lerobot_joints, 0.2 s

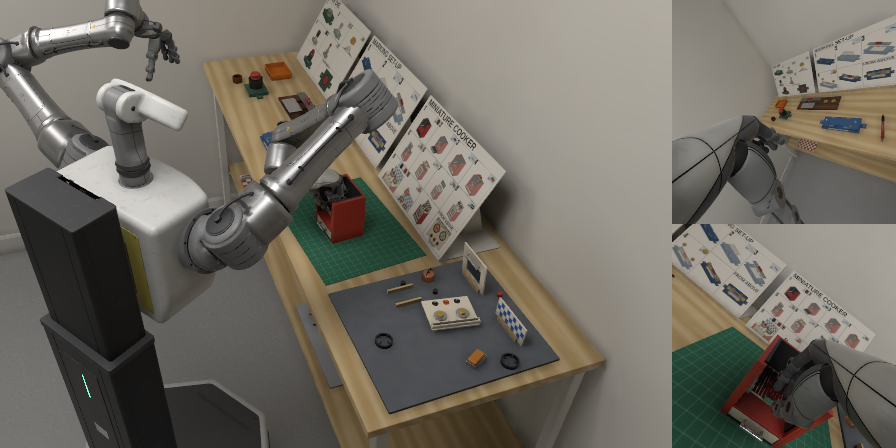R joints 117 40 -115 119 -117 78 -45, 554 -121 100, 17 -8 -98, 87 -45 18, 12, tips 16 37 134, 26 64 135, 7 65 135, -11 44 69. L joints 67 102 -24 137 94 -96 74, 465 381 378, 0 0 -100, -95 -32 0, 104, tips 9 10 133, 25 -112 135, 6 -113 135, -11 -113 131. Torso joints 623. Base. Camera -575 -926 1148, 64 44 -63, 59 -81 3
{"right_j1.pos": 116.6, "right_j2.pos": 40.1, "right_j3.pos": -114.6, "right_j4.pos": 119.4, "right_j5.pos": -116.9, "right_j6.pos": 78.3, "right_j7.pos": -44.6, "right_grip.pos": 11, "right_thumb_x.pos": 16.3, "right_thumb_y.pos": 36.7, "right_thumb_z.pos": 134.1, "right_index_x.pos": 25.7, "right_index_y.pos": 64.3, "right_index_z.pos": 135.4, "right_middle_x.pos": 7.0, "right_middle_y.pos": 64.6, "right_middle_z.pos": 135.1, "right_ring_x.pos": -10.8, "right_ring_y.pos": 44.0, "right_ring_z.pos": 69.4, "left_j1.pos": 66.7, "left_j2.pos": 101.9, "left_j3.pos": -24.2, "left_j4.pos": 136.6, "left_j5.pos": 94.4, "left_j6.pos": -96.2, "left_j7.pos": 74.3, "left_grip.pos": 100, "left_thumb_x.pos": 8.8, "left_thumb_y.pos": 9.9, "left_thumb_z.pos": 133.1, "left_index_x.pos": 24.9, "left_index_y.pos": -112.5, "left_index_z.pos": 134.8, "left_middle_x.pos": 6.5, "left_middle_y.pos": -112.6, "left_middle_z.pos": 135.3, "left_ring_x.pos": -11.4, "left_ring_y.pos": -113.3, "left_ring_z.pos": 131.3, "t1.pos": 623.5, "forward.pos": 0.0, "left.pos": 0.0, "turn_left.pos": 0.0}

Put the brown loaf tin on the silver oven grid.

{"right_j1.pos": 119.3, "right_j2.pos": 42.5, "right_j3.pos": -113.7, "right_j4.pos": 119.8, "right_j5.pos": -113.6, "right_j6.pos": 78.6, "right_j7.pos": -47.2, "right_grip.pos": 11, "right_thumb_x.pos": 16.0, "right_thumb_y.pos": 37.2, "right_thumb_z.pos": 134.2, "right_index_x.pos": 25.7, "right_index_y.pos": 64.2, "right_index_z.pos": 135.4, "right_middle_x.pos": 7.0, "right_middle_y.pos": 64.7, "right_middle_z.pos": 135.0, "right_ring_x.pos": -10.9, "right_ring_y.pos": 43.2, "right_ring_z.pos": 70.4, "left_j1.pos": 66.7, "left_j2.pos": 102.0, "left_j3.pos": -24.2, "left_j4.pos": 136.6, "left_j5.pos": 94.4, "left_j6.pos": -96.2, "left_j7.pos": 74.3, "left_grip.pos": 100, "left_thumb_x.pos": 8.8, "left_thumb_y.pos": 9.9, "left_thumb_z.pos": 133.1, "left_index_x.pos": 24.9, "left_index_y.pos": -112.5, "left_index_z.pos": 134.8, "left_middle_x.pos": 6.5, "left_middle_y.pos": -112.6, "left_middle_z.pos": 135.3, "left_ring_x.pos": -11.4, "left_ring_y.pos": -113.3, "left_ring_z.pos": 131.3, "t1.pos": 623.5, "forward.pos": 0.0, "left.pos": 0.0, "turn_left.pos": 0.0}
